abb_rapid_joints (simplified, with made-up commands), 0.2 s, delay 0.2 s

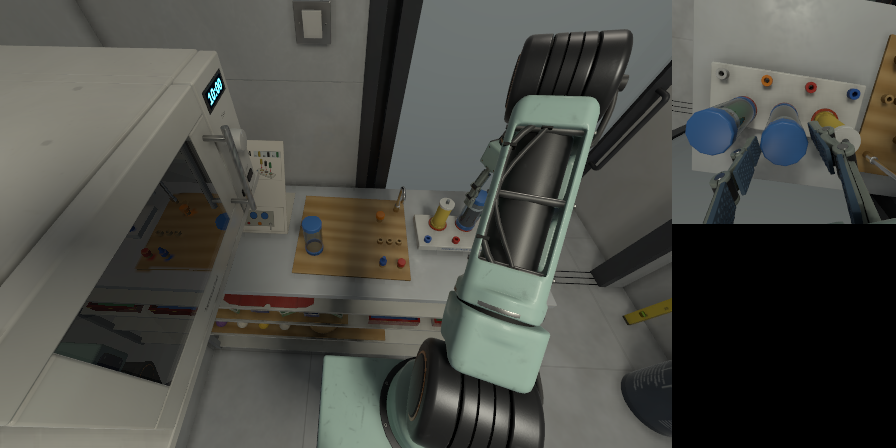R joints 16 49 -16 76 15 56 -59, 570 -258 168, 0 0 -100, -41 91 0, 68. Torso joints 391. Base. Camera -5 139 760, 61 3 -79, 5 -100 0
MoveAbsJ [15.5,49.5,-16.5,76.4,14.9,56.4,-58.9], v10, fine, tool0;
g_MoveTo 67.9;
Set_torso [391.5];
Set_base [0.0,0.0,0.0];

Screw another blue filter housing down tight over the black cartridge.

MoveAbsJ [21.8,48.6,-6.2,76.5,5.8,55.4,-101.4], v300, fine, tool0;
Set_torso [392.7];
Set_base [-0.2,0.1,0.0];
